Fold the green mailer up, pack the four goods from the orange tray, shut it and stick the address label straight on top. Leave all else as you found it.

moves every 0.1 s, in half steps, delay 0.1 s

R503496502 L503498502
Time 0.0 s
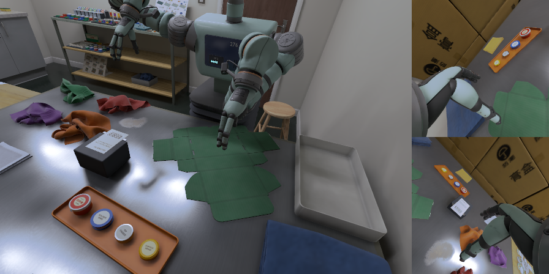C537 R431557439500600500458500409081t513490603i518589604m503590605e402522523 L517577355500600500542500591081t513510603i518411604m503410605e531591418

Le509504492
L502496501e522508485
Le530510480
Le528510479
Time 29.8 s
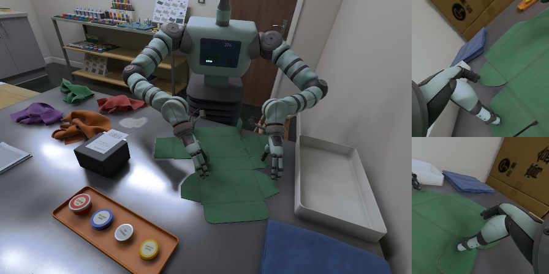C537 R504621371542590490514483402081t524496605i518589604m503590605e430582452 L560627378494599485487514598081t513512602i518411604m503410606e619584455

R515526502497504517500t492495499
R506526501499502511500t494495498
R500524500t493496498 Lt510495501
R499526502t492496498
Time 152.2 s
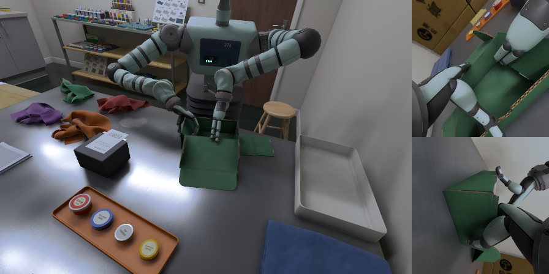C537 R486622413503572431599491494037t513517604i517570606m504563605e401591482 L515618419500600505512495599081t513532589i523377579m504368582e583537436

R495508502492500502500i500495499
R495506502493500501500i500495500m500495500
R496506500496500500500t500504500i500495500m500495500
Rt500505500i500494500m500495500
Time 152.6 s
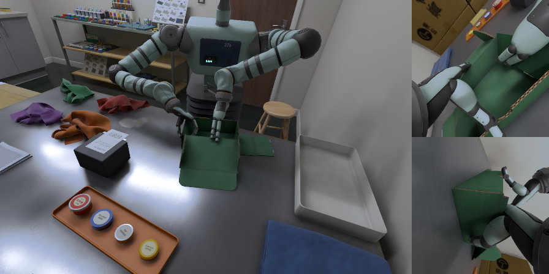C537 R486623413502569427599491495030t513521604i517566605m504561605e401593485 L515618419500600505512495599081t513532589i523377579m504368582e583537436

Rt500506499i500494499m500494499
R500498500t501507499i500493499m500493499 L500498500500500500500
Rt501508498i500492499m500493499
Rt501510497m500493498 Li499499499m499498497
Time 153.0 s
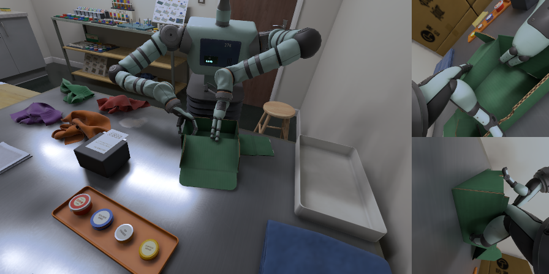C537 R486623413502569428599491495024t513523604i518562605m504558606e401593485 L515617418499600502512498599081t514532589i523382584m504372587e583536436

Rt501512497i500493499m500493498 L502506505i498496495m499495492
Rt501513497i500492499m500492498 Li498495493
R500500500t501514496i500491498 Li498497495m500497494
R497502501t501515495i499491498m500491497 L503512504513500498500i499500498m501502502
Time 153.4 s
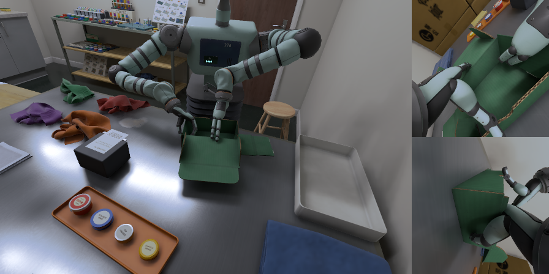C537 R486623413502569427599491495021t513524604i518560605m503556606e401593485 L515618419500600504512496599081t513532589i521377577m503366578e583536436

R493506501498500499500t501517495i499490498m500491497 L504520509521500496500i500503503m501507510
R493508501t502518494i499489497 L504520509518502496500
R493508501t502518494i500489497m500489496 Li502504507m500506510
R494508499t503519493i500488497m501488496 Li503504507m501509513
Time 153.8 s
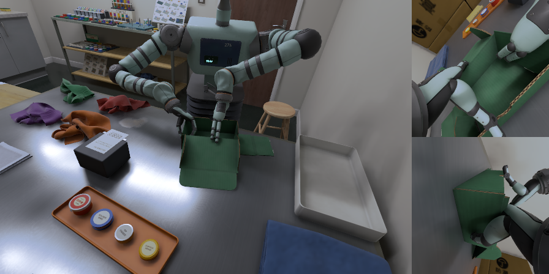C537 R485624413501569428599492494019t512526604i517559605m503556606e401593485 L516619420501599510513490599081t513532589i522373571m504363574e584537436

Li504504507m501513516
Rt503521493i500487497 Li504506509
Rt504521491m500488495 Li504508512m500513517
Rt504523491i499487496m500487495 Li503512515
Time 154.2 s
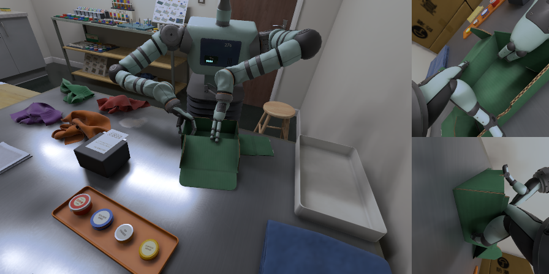C537 R485624413501569428599492493017t512527604i518557605m504555606e401593485 L516619420501600509513491599081t513532589i524373572m504364575e584537436

hold
Rt504524490i499485496
R496506500496498500500t505525489i500485495m500487494 Li498508510m499509512
Rt505526488m500486494 Li497512514m498513515
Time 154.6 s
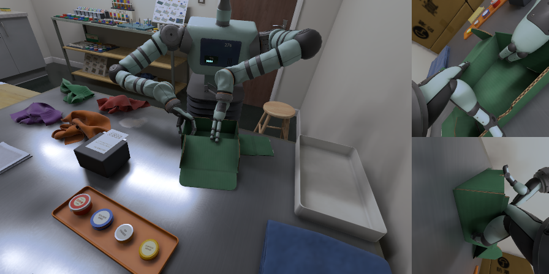C537 R485624413500569428599493493016t512527603i518556605m503554606e401593485 L516619420500600508513492599081t513532589i524374574m504365577e584537436

R496506500495496502500t505527487i499485494 Li497512514m498513516
R496506500496496503500
R496504500496496503500t506528486i499484494m501486494 Li500513514m500514516
R496504500495496502500 Li501513514
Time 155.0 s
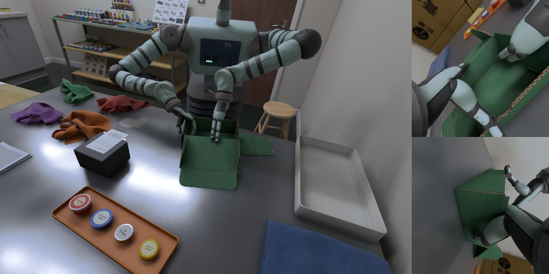C537 R485624413498570428600496493014t512528603i517556605m503554606e401593484 L515619420501600508513492599081t513532589i521375575m502365578e584537436

Rt506529485i500483494m501486493
hold
hold
hold
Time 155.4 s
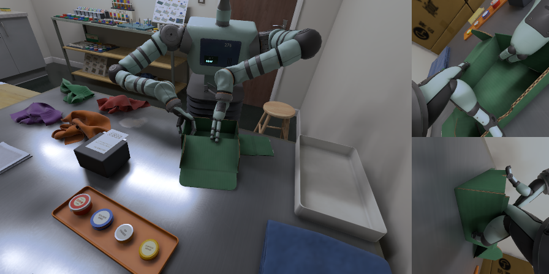C537 R485624413497570428600497493013t512528603i517555605m503553605e401593483 L515618419500600508513492599081t513532589i522375576m503366579e584537436

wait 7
R498502499
hold
hold
hold
R497504501496498500500t505525488i500487495m501487494
R497510501t505521492i500490497m501489495
R498516499495496502500t504517494i500492498m501490496
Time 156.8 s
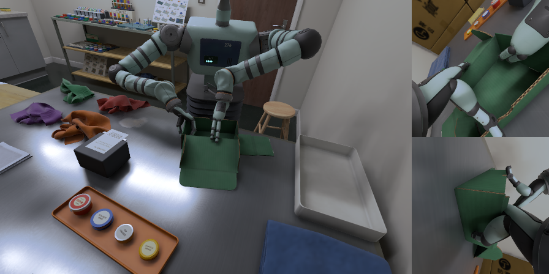C537 R485624413496570428600498493013t512528603i517555604m503553605e402593483 L515618419500600508513492599081t513532589i522376576m503366579e584537436

R498520499496496503500t503516494i500492497m501492497
R497522498496498503500t503515495i500493498 Li501504506m501506507
R497522498495498502500t503514495i500494498m500494498 Li501508510m502511513
R497524498495496502500t503513496i500496499 Li502508511m502514516
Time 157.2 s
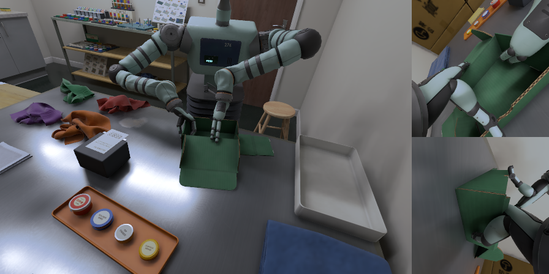C537 R485624413494570429600501493012t511528603i517553604m504551605e402593482 L515619420501600508513492599081t513532589i522374574m503365577e584537436

R497524498493496501500t504512496 Li503512514m502513516
R497524498m500496498 Li503513515
Ri500498499 Lm502514516
Rt504511497 Lm501514516
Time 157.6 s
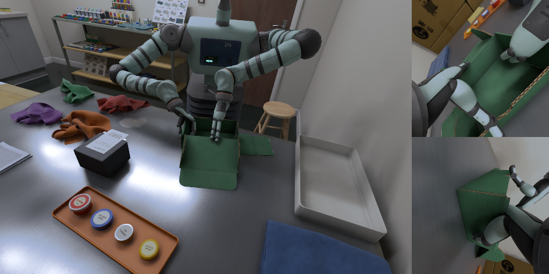C537 R485625413493571430600503493010t509528603i517551604m503549604e403592481 L516619420500600508513492599081t513532589i523375575m504365578e584537436

hold
hold
Rt505513496i500499500
R497516496t506523490i500492497m501494497
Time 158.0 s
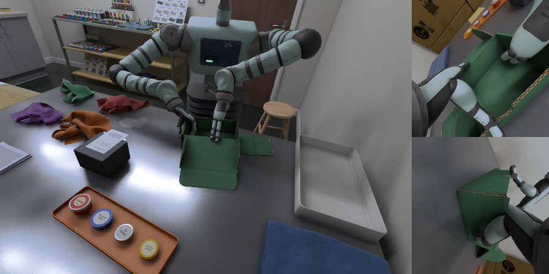C537 R485625413492571430600503493010t509527603i517550603m503549604e403592481 L516619420500600508513492599081t513532589i524375575m505366578e584537436

R497510496t507530486i499487495m501491496
R497506496t507529485
R499504497t507531485i500490496m500492497
R499504497m500492497
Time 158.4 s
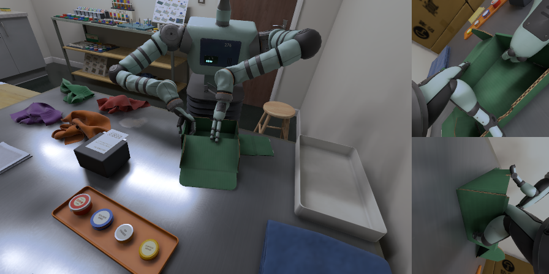C537 R485625413492571430600504492004t510529603i517546602m504546603e403592481 L515619419500600508513492599081t513532589i524375575m504366578e584537436

R499504497i500490495
R498504499
Rm501491495
Ri499489495
hold
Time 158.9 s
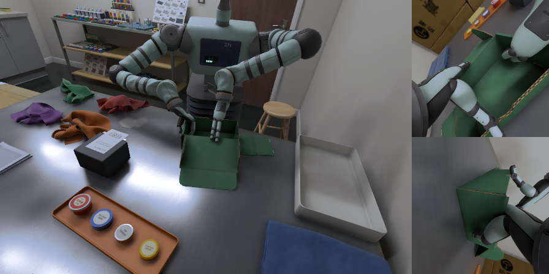C537 R484624413492570429600503492003t511530603i516546602m504546604e402593482 L515618419500600508513492599081t513532589i524375576m504366579e584537436

hold
L502520505
hold
L503518504
L501520503
L501520503
Li499504506m499505507
Li498508510m499510512
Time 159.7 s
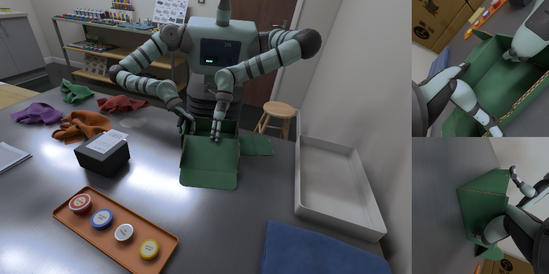C537 R484624413492570429600503492003t511530603i516546602m504546604e402593482 L515618419500600508513492599081t513532589i524376576m504366579e584537436

Li497513514m498512514
Rt504528485i501490495 Li498512514m499514516
R499510497t503523489i501493497m500493496 Li499513514
R499516497t503519492i500496498m500494497 Li500513514m500514515
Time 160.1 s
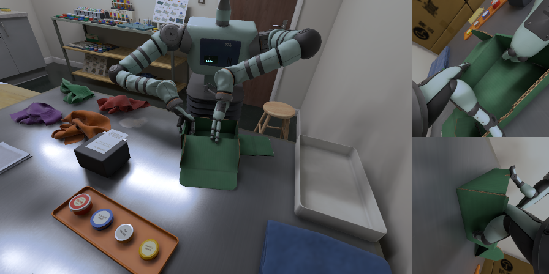C537 R484624413492570429600503492003t511530603i517546602m504546604e403593482 L515618419500600508513492599081t513532589i521376577m503367580e584537436

R499520497t502517493i499498499m500495498 Li502513514m501514515
R499522497t504517494i500499500m499497499
R497524496t504516495i501500500
R497524496t504515495m500498499
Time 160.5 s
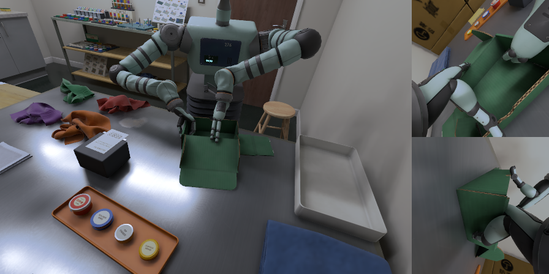C537 R485625413492570429600503492005t510528603i517546602m504546604e403593482 L515618419500600507513493599081t513532589i522376577m503367580e584537436

R497524496i500501500
R497524496t505514495
Rm500498499
Rt505514496
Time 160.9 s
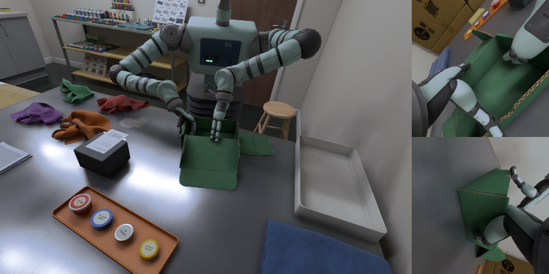C537 R485625413492571430600503492006t509528603i518547603m504546604e403593481 L515618419500600507513493599081t513532589i523376577m503367580e584537436

Rt505514496
hold
Rt506515495
R496516495t507525489i499493497m500494497
R496510495t508532484i499489495m500492496
R497508496i500489495
R499506497t508532484i500488495m501490496
